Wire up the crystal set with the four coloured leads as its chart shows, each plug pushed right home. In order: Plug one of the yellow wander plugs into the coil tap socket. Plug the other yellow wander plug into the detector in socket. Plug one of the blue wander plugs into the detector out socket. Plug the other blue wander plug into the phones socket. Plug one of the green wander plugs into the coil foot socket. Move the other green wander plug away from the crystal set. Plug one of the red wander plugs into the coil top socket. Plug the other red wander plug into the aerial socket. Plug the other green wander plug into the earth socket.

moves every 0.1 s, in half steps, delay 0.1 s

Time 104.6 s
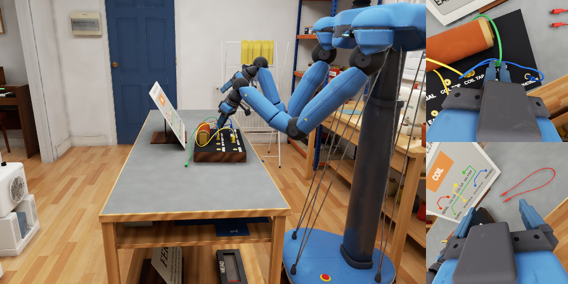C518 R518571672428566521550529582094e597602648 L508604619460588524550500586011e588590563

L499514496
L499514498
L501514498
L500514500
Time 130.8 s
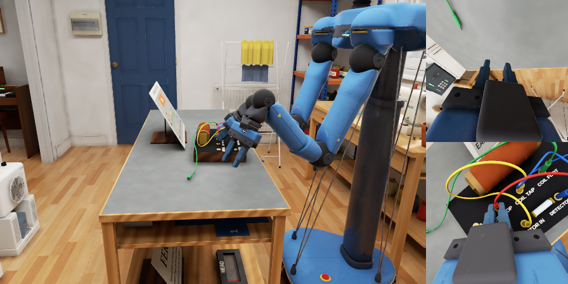C518 R508608584441574533550501586011e598598611 L515601493455588486577531444032e599602519

R502520501
R500524500
R500528500
R499526502
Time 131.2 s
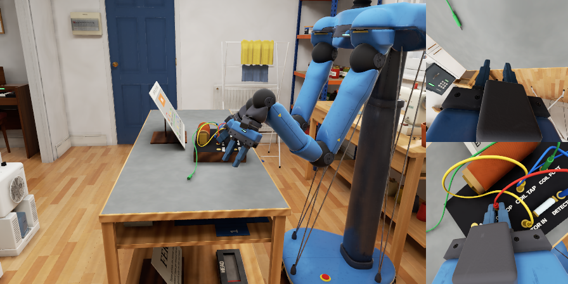C518 R508610584440573533551502586011e599599611 L515601493454588486577531444032e599602519

R502524501
hold
R499514502
R499504502500500494514
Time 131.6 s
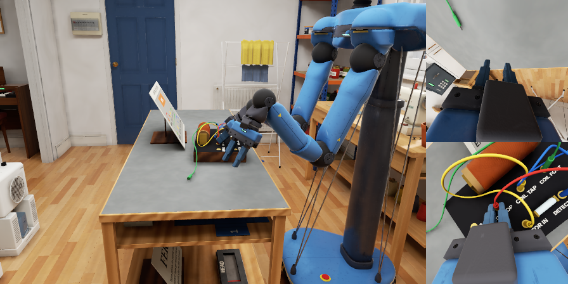C518 R508611584440573533550502586011e599599611 L515601493454588486577531444032e599602519

R499502502
R499500502
hold
hold
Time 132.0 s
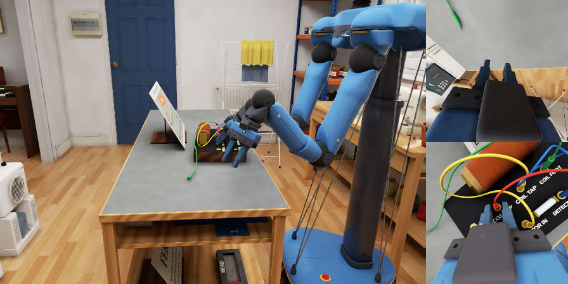C518 R508611584441574533550501586025e599599611 L514601493455588486577531444032e599602519

hold
hold
hold
R510482494
R522462487
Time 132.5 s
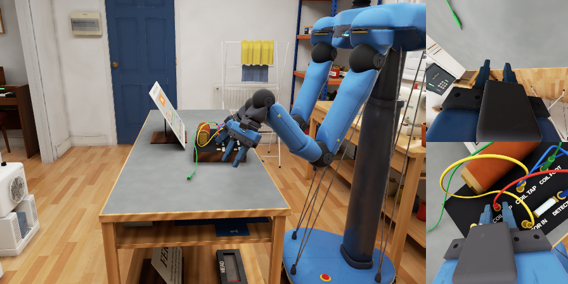C518 R508610584442574533551501586025e599599611 L514601493455588486577531444032e599602519

R534440481
R541428478
R534438481
R524460488
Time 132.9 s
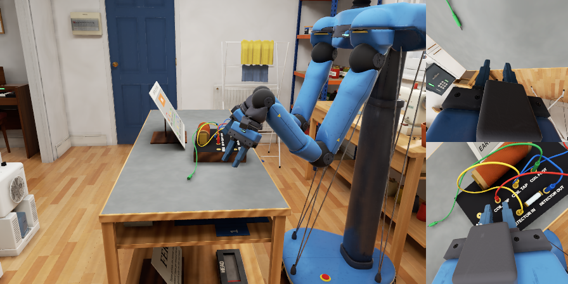C518 R515597580441574533550501586025e599597607 L515601493455588486577531444032e599602519

R512480495
hold
hold
hold
hold
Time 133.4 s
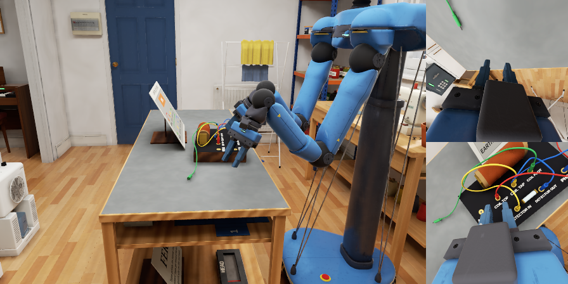C518 R518593579442574533550501586025e598596605 L514601493455588486577531444032e599602519

R492494512509492496500
R481488530524482490507
R469480552540470482500
R462472568553462475500
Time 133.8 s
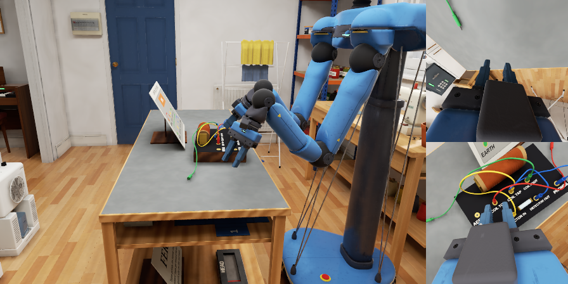C518 R514591585443572538538482591027e595595606 L515601493455588486577531444032e599602519

R457470579557458472500
R454472583558456470500
R451476586556456470500
R451480586554456471500
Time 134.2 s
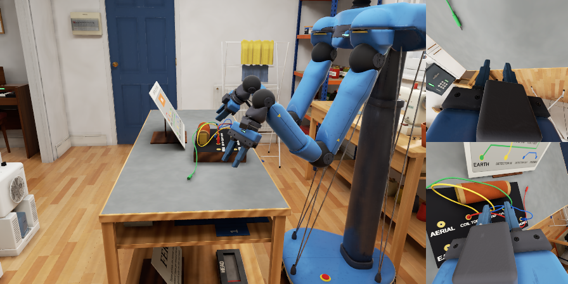C518 R504585603444566549499440580032e590594610 L514601493455588486577531444032e599602519

R453486589550454470500
R453490589548454470500
R454496589548454470500
R457502588548454470500
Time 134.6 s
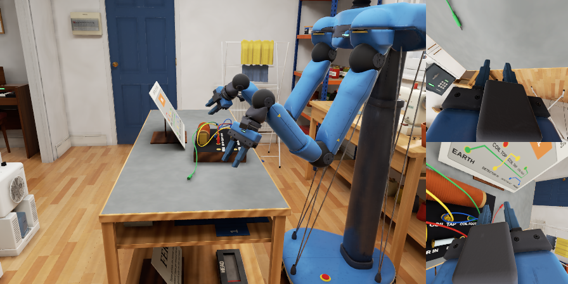C518 R493583623441561553460421546032e586595618 L514601493455588486577531444032e599602519

R463508589548452468500
R469516589547452465500
R475522589546452463500
R480528586546450461500
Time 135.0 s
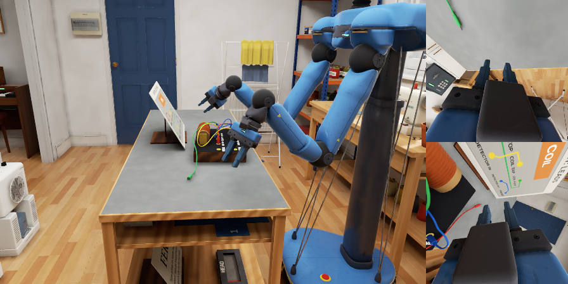C518 R486586643438559552430429498032e587597628 L514601493455588486577531444032e599602519

R489534584545450458500
R496540582543452456500
R503546578544452454500
R507552571542452454500
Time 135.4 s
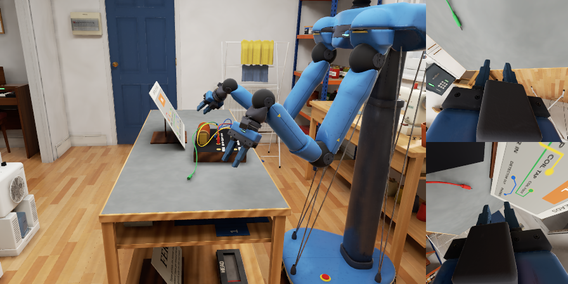C518 R485595661440563549421464450032e589599636 L514601493455588486577531444032e599602519

R512562561537456456500
R513566549530462461500
R510558530518476474500
R505544512507490490500
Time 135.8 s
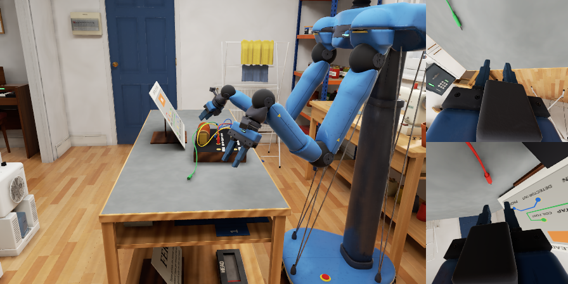C518 R487609672445569547433498426032e592600640 L514601493455588486577531444032e599602519

R501528502
R500512500
R500502500
hold
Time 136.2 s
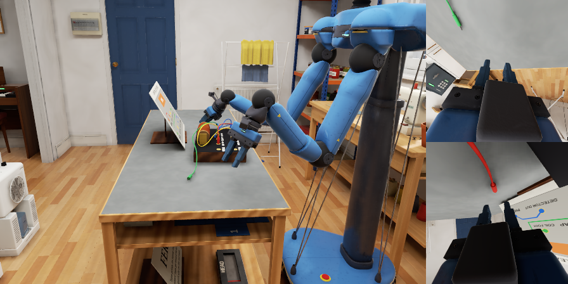C518 R487613673446570547434500425032e593601641 L514601493455588486577531444032e599602519

R500500500
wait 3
R500512500502500501500
R499528502503500503500
R500542500503502503500
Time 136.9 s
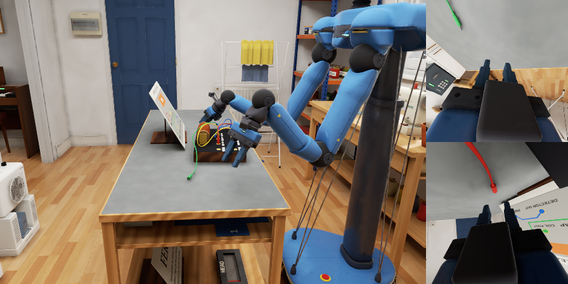C518 R487615673445569548434500425032e595601640 L514601493455588486577531444032e599602519

R500544500503502503500
R500534500
R502522501
R502510501
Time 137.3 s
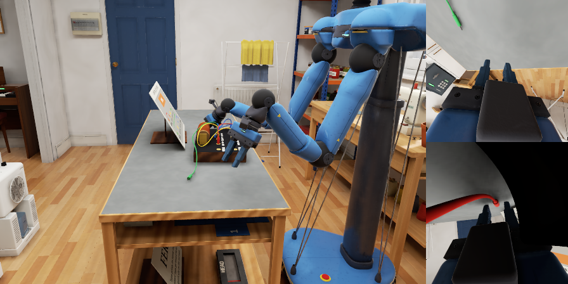C518 R487623673445567550433500426032e597602640 L514601493455588486577531444032e599602519

hold
R500502500500500500468
hold
hold
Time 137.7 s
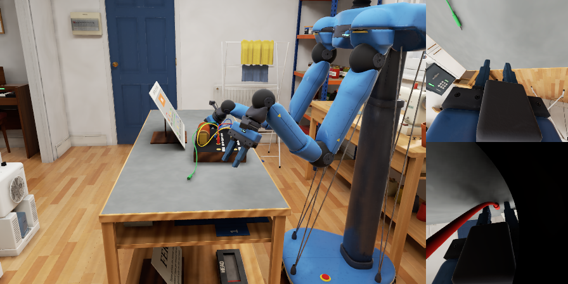C518 R487624673444567550433500426025e597603640 L515601493455588486577531444032e599602519

hold
hold
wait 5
R501498502 L500496500
R501488502e500486500 L500486500e500486500
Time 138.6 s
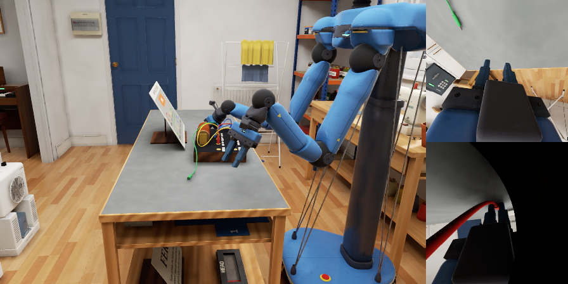C518 R487624673444567550433500425010e597603640 L515601493455588486577531444032e598602519

R500472500e500470500 L500470500e502470501
R500456500e500458500 L500456500e500460500
R500448500e498458501 L502448501e496456499
R500448500e498458501 L502450501e496458499
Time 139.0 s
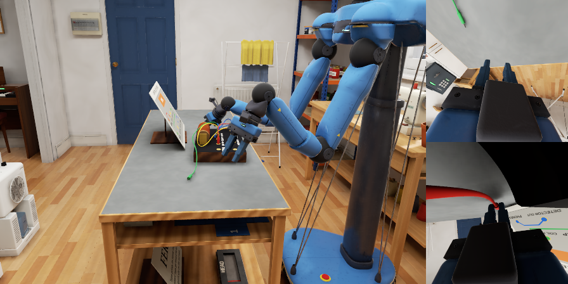C518 R487617673445567550433500426010e597595640 L514593493455588485577531444032e598594519

R500456500e500460500 L500458500e500460500
R500460500e500460500 L500460500e500460500
R500460500e500460500 L500460500e502460501
R500460500e500460500 L500460500e502460501
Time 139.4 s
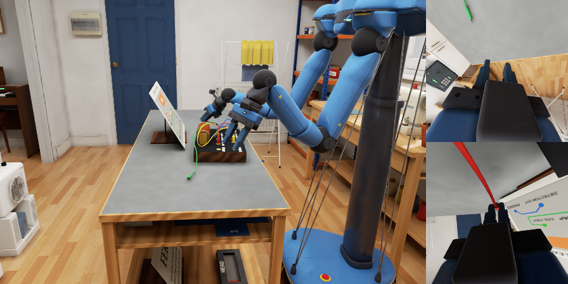C518 R487607673445567550433500426010e597586640 L514584493455588486577531444032e598584519

R500458500e500460500 L500460500e502460501
R500458500e500460500 L500460500e502460501
R500464500e502460501 L500464500e504462501
R500474500e504462501 L500474500e510464503
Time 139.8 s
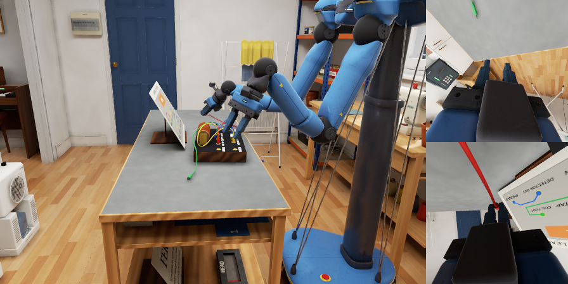C518 R487598673445567550433500426010e597576640 L514575493454588485577531444032e598575519

L500488500
hold
hold
L500496500
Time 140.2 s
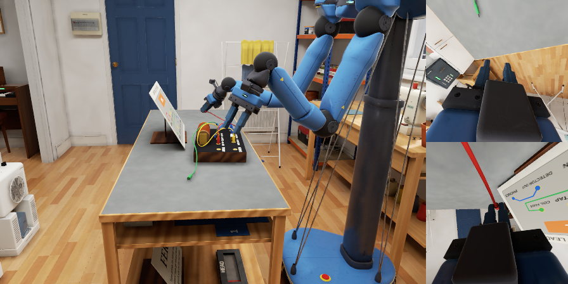C518 R487596673445567550433500425010e597574640 L514573493455588486577531444032e599573519

hold
R502496501498500501500
R512496501490504507500
R526496503477512514500
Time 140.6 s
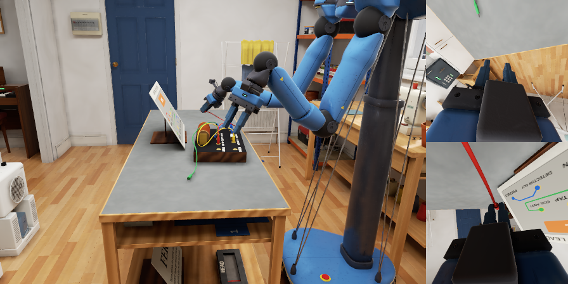C518 R487595673444567549433499426010e597574640 L514572493455588486577531444032e599573519

R546494507458522526500
R564492509438530535500
R572490510430534535500
R574490510427538530500
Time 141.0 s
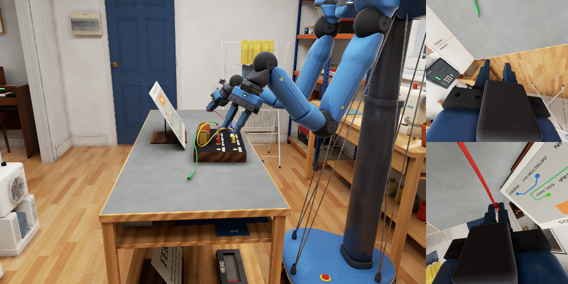C518 R499594674437570534426459447010e613579642 L514572493455588486577531444032e598573519

R571492505425542523500
R567492498425544516500
R563494490426546513500
R561494484428550507500
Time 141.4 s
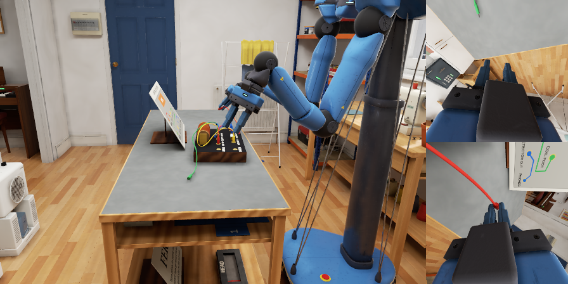C518 R514592675432572515428431505010e625580641 L515572493455588486577531444032e599573519

R560494479431554504500
R556494476432554500500
R556496470432556498500
R557496466435558494500
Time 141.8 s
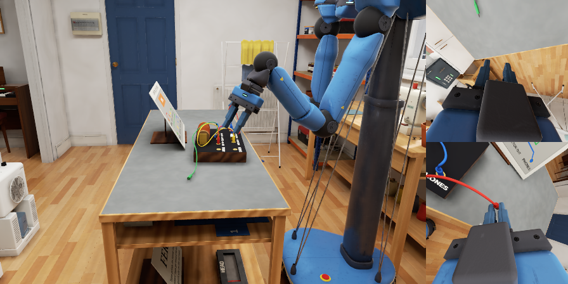C518 R527591669434575503445449566010e633581637 L515572493455588486577531444032e599573519

R558496450440556492500
R558496433447552489500
R553498415461544489500
R545500405474536489500
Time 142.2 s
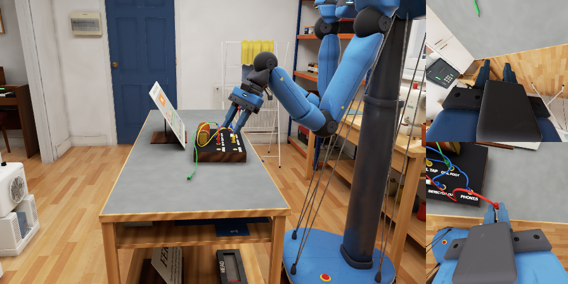C518 R540590657438578497479487597010e645579634 L514572493455588485577531444032e598573519

R532500399482530491500
R519500395487526494500
R505498393493522496500
R494496395497520497500
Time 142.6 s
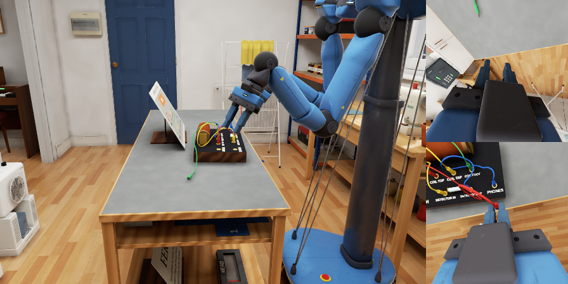C518 R546590637442581500499499600010e651578639 L515572492455588485577531444032e599573519

R486496392498520499500
R480496393499518502500
R473498395499516502500
R467498395499514502500
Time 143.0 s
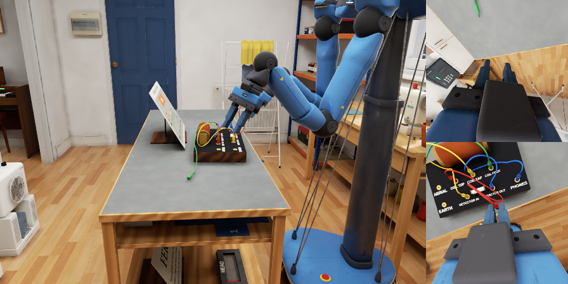C518 R543589611443581509516500599010e634581640 L514572493455588485577531444032e598573519

R462496396501512504500
R459498399501510504500
R455500402501508504500
R450504405500508506500
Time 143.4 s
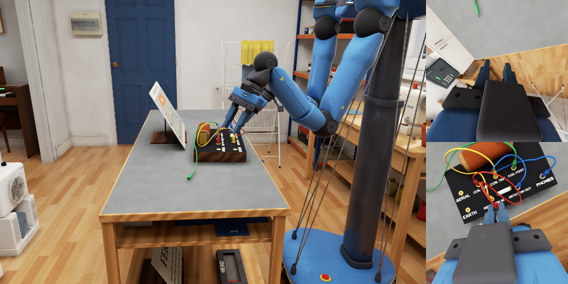C518 R535589591442580515525500597010e622580629 L514572493455588485577531444032e598573519

R439512413500506506500
R433520421500504508500
R432528438500502508500
R436536453500500506500
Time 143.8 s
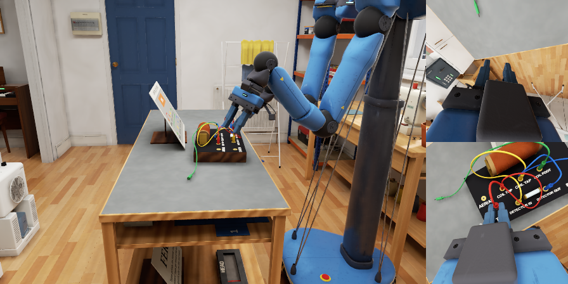C518 R520592570439576520531500595010e607573612 L514572492455588485577531444032e599573519

R449544473501500504500
R463546492
R477534502
R488520505
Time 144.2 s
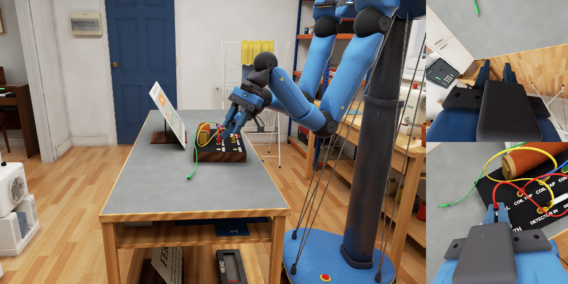C518 R510602565437575521531500595010e602571609 L514572492455588486577531444032e599573519

R495512505
R497508503
hold
hold
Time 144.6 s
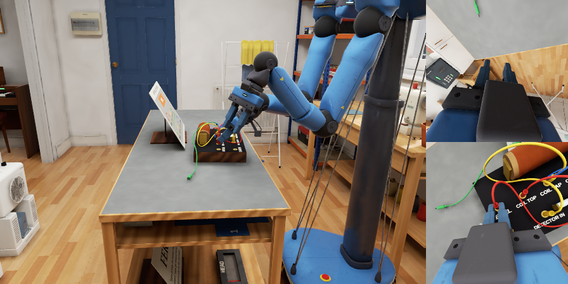C518 R508604565437575521531500595010e602571609 L515572493455588486577531444032e599573519

hold
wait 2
R500504500
R498510499499500502500
R498514499
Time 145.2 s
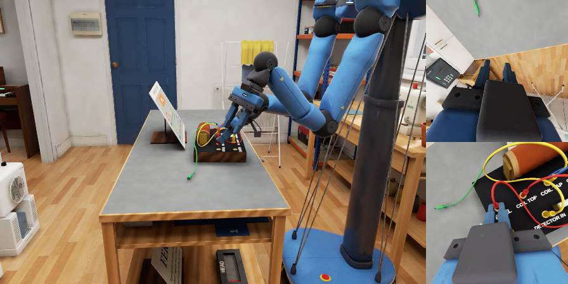C518 R508605565436574520531500595010e602571609 L514572493455588486577531444032e598573519

R500516500
R500514500
R500510500
R500508500
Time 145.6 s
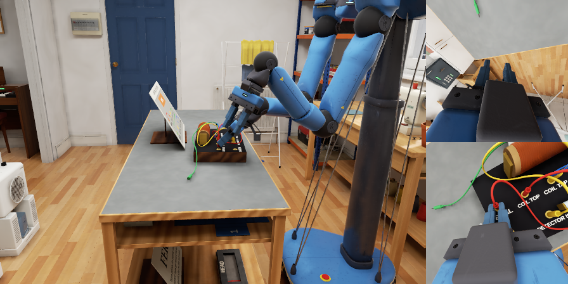C518 R508608565436574520531501595010e602571609 L515572493455588486577531444032e598573519

hold
hold
R500510500
R502518501
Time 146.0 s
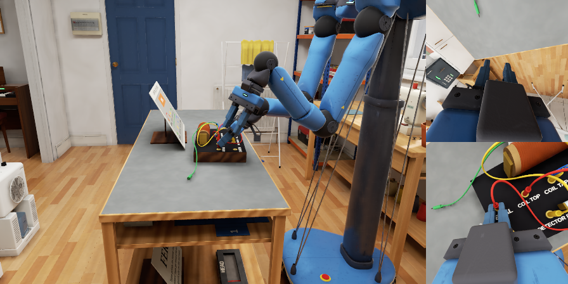C518 R508608565436574521531501595010e602571609 L515572493454588486577531444032e599573519

R502520501
R502522501
R502526501
R502528501
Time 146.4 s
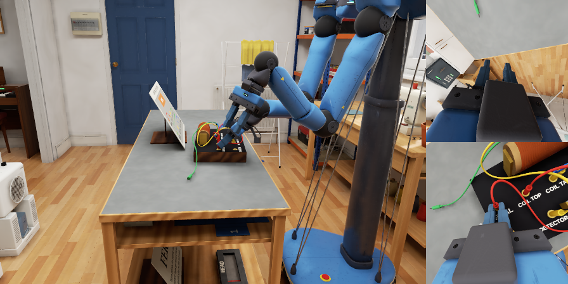C518 R508610565435573521531501595010e603571609 L515572493454588485577531444032e599573519

hold
hold
R504512501
R504502501500498494514
R504500501
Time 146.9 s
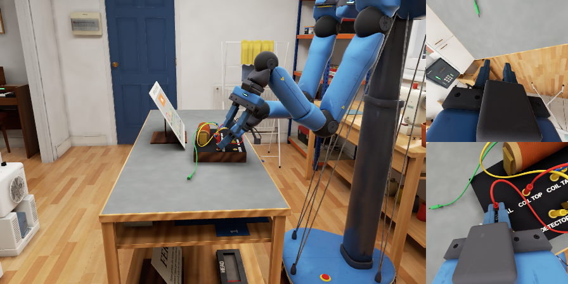C518 R508611565435573521531501595010e603571610 L515572493455588486577531444032e599573519

hold
hold
hold
R500498500
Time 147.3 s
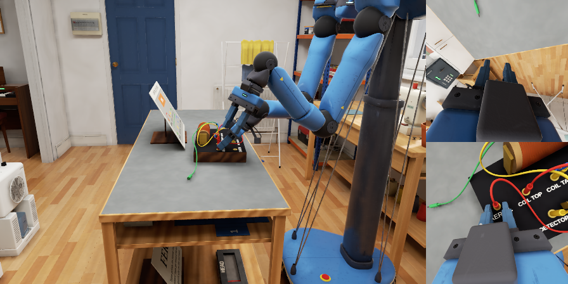C518 R509611565436574520530500595024e603571610 L515572492455588486577531444032e598573519

hold
hold
hold
R511480497
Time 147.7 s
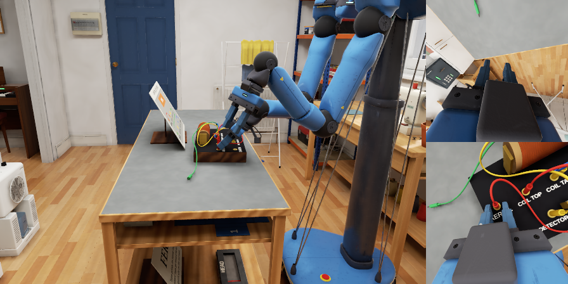C518 R509611565436574520530500595024e603571610 L514572493455588486577531444032e598573519

R525460492
R539440488
R545430488
R536440489
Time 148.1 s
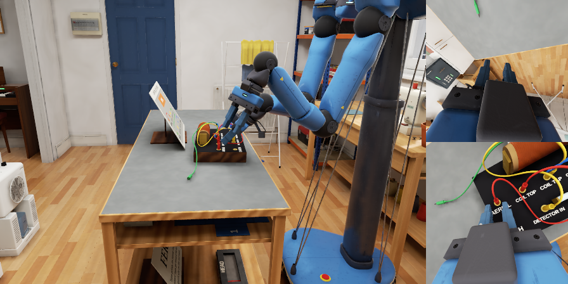C518 R515600563436574520530501595024e606572610 L514572493455588486577531444032e598573519

R525460492
R511480497
hold
R500500500
